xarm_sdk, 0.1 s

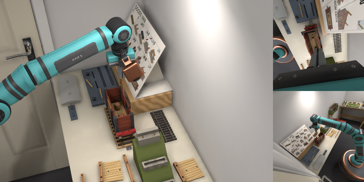R 852 12 271, 0 0 -100, 98 -22 0, 4. Base. Camera 353 -1095 1243, 34 67 -66, 87 -48 -4
arm.set_servo_cartesian([852.4, 12.0, 271.0, -179.9, -0.1, 77.6])
arm.set_gripper_position(29)
base.move(0.0, 0.0, 0.0)

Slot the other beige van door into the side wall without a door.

arm.set_servo_cartesian([852.9, -35.7, 264.6, -180.0, 0.2, 77.5])
arm.set_gripper_position(0)
